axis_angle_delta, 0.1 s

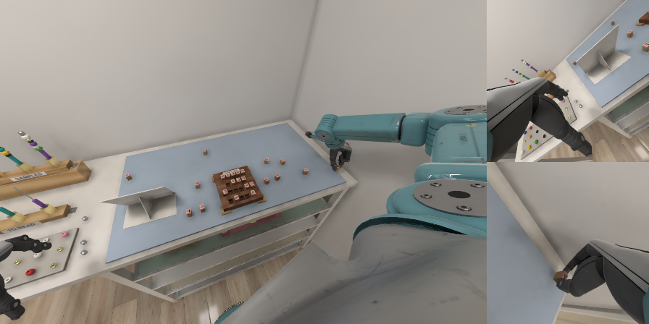R 292 -643 50, -27 6 -96, -21 -98 0, 5, tips 15 31 124, 16 59 125, 7 44 69. L 427 256 161, 0 0 -100, -98 20 0, 96, tips 15 12 123, 21 -106 124, 4 -106 125. Base. Head -35 45. Camera 125 -47 552, 58 -41 -71, -57 -82 0

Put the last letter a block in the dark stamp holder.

right position: 1.0 1.2 0.1; rotation: 0.00 0.00 1.00 9.0; gripper: 0.0; thumb: 0.1 1.4 -0.4; index: 0.2 -1.3 -0.5; middle: 0.0 0.0 -0.3
left position: 0.0 0.0 0.0
base: 0.0 0.0 0.0
head: 0.1 0.0
